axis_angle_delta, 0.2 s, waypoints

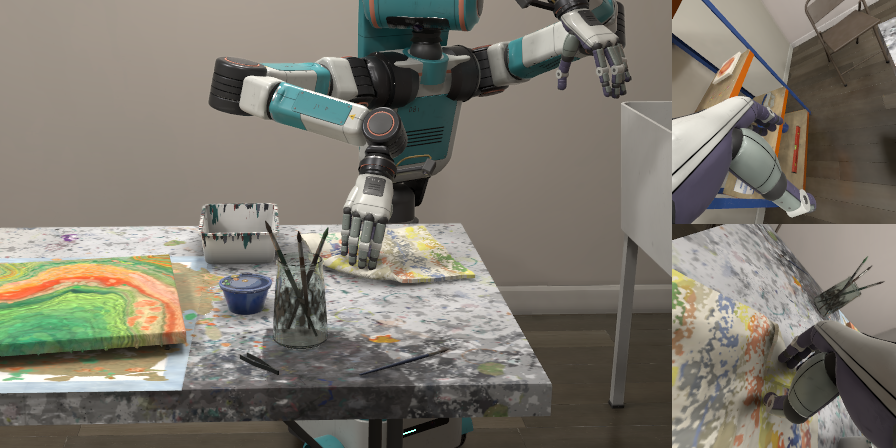R 554 -475 783, -8 -11 -99, 74 -67 2, 45, tips 15 18 122, 21 77 123, 4 77 123, -12 78 119, -28 79 107. L 637 -68 1047, 0 0 -100, -100 0 0, 93, tips 15 10 122, 21 -103 119, 4 -105 123, -13 -106 119, -28 -102 98. Camera 2002 -1551 1355, -79 55 -27, 57 82 0

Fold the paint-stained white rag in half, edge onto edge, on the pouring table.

right position: 0.2 -0.3 -0.2; rotation: 0.03 -0.95 -0.32 0.3; gripper: 3.4; thumb: 0.0 0.6 0.0; index: 0.0 -0.5 0.0; middle: 0.0 -0.5 0.0; ring: 0.0 -0.5 0.0; little: 0.0 -0.5 0.1
left position: 0.0 0.0 0.0
